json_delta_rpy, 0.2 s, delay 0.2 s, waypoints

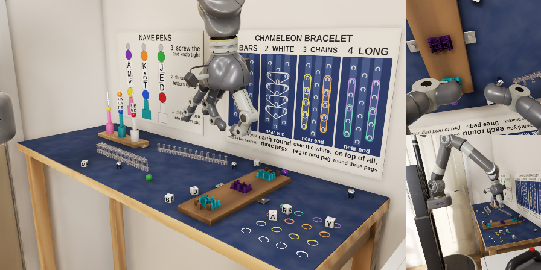R 521 -287 130, 15 1 -99, 31 95 6, 24, tips 0 -25 158, 30 125 157, 0 22 160, -30 125 157. Base. Camera -156 -706 336, 78 57 -26, 59 -81 0

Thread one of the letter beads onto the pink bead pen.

{"arm": {"position": {"x": -25.6, "y": -109.5, "z": -41.8}, "rotation": {"roll": 1.0, "pitch": 3.4, "yaw": -29.5}, "thumb": {"thumb_x": 0.0, "thumb_y": -0.8, "thumb_z": 0.0}, "index": {"index_x": 0.0, "index_y": -0.5, "index_z": 0.8}, "middle": {"middle_x": 0.0, "middle_y": 0.9, "middle_z": 0.4}, "ring": {"ring_x": 0.0, "ring_y": -0.6, "ring_z": 0.5}}, "base": {"forward": 0.0, "left": 0.0, "turn_left": -0.1}}
